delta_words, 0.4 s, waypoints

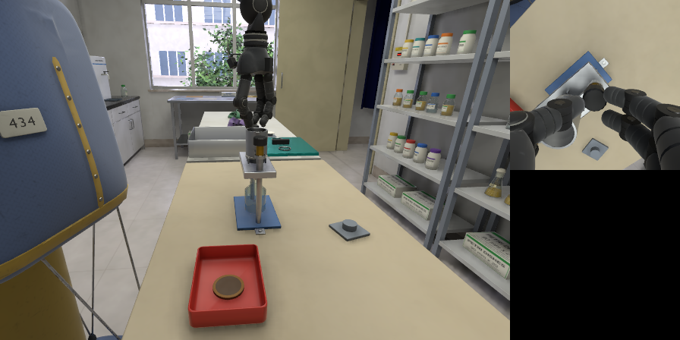R 0 122 733, 0 100 0, 60 0 80, 20, tips 0 -24 176, 15 19 177, -15 19 177. Base. Camera 368, 1 34 94, 100 -2 0

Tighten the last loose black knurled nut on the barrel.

R left 1 up 3 away 1 ccw 38 open 12t500496500i500508501m500508501 B500500500
